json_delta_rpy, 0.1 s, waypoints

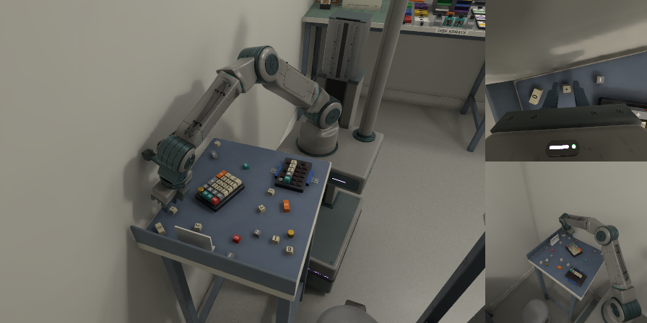R 660 -223 880, 0 -31 -95, -100 -1 0, 27. Base. Camera 1063 278 1563, -63 -40 -66, -50 87 -4

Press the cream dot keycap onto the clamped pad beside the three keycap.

{"arm": {"position": {"x": 0.5, "y": 2.3, "z": -4.7}, "rotation": {"roll": -0.1, "pitch": -0.1, "yaw": 0.1}}, "base": {"forward": 0.2, "left": 0.0, "turn_left": 0.0}}
